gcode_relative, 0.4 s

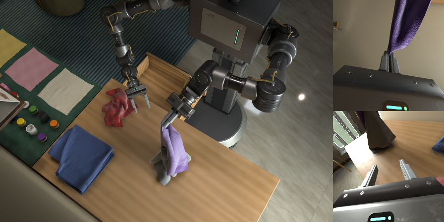R 511 -227 950, 53 74 -41, 79 -61 -8, 62. L 657 29 1311, 88 -22 -41, 24 97 1, 4. Base. Camera 1091 356 2482, -37 -27 -89, -54 84 -3

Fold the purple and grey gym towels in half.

T1 G91 G1 X5.2 Y-11.7 Z-1.5 A3.0 B-5.9 C3.6 S61.9
T2 G91 G1 X-28.0 Y-29.2 Z5.6 A-0.2 B-0.1 C-3.1 S3.0
